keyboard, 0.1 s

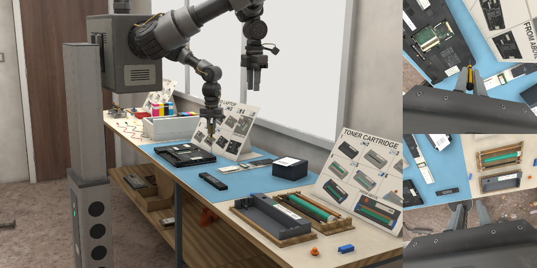R 195 216 1611, 0 100 0, 48 0 -88, 30. L 51 502 2092, 0 100 0, 97 -1 -24, 14. Base. Camera 1457, 0 24 97, 100 0 0

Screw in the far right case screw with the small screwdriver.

L> a1 e12 x14
